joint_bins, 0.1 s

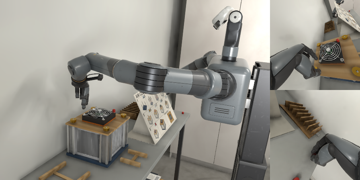R joints 33 90 -70 71 146 -26 -58, 478 -620 25, 0 0 -100, 98 18 0, 5, tips 17 35 123, 24 55 124, 6 58 124, -13 40 60. L joints 81 73 -75 90 119 -56 -34, 640 219 282, 0 0 -100, -47 88 0, 19, tips 17 -21 124, 26 -71 126, 6 -44 75, -13 -41 66. Torso joints 748. Base. Camera 62 1182 697, 32 -90 -29, -94 -35 6

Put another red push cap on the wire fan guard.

131 137 129 137 125 125 133 0 128 128 128 128 128 128 128 128 128 128 128 128 128 128 128 128 128 128 128 52 128 128 128 128 128 128 128 128 128 128 128 128 128 128 128 128
